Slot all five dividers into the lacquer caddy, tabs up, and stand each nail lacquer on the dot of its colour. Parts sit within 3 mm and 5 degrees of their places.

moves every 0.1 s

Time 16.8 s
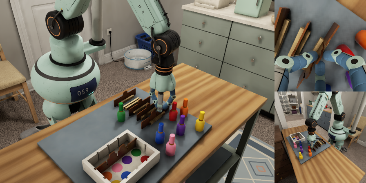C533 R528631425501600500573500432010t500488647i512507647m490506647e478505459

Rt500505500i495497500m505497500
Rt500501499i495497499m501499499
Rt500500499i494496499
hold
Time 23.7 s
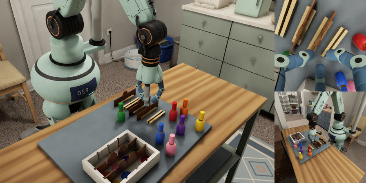C533 R516623426500600499573499432022t500481646i517510646m484509647e469497463

R502509512
hold
R500500500
hold
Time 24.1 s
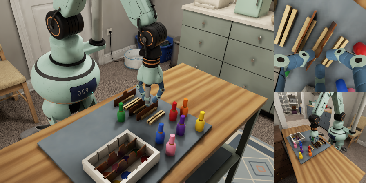C533 R517626429500600499573500432022t500481646i517510646m484509647e470498463

hold
R500504500501499500500
R500509500t500504500i496497500m504498500
R501510499
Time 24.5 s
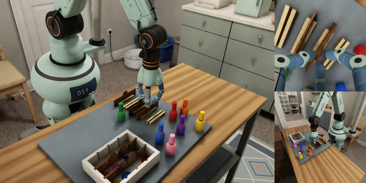C533 R517628429500600500574500432021t500482646i516510646m484509647e471499462

R501509499t500504500m504498500
R500506500500501499500t500504500i496498500m505497500
R500504500t500504500i496498500
R500502500500500500500t500504500i496498500m505497500
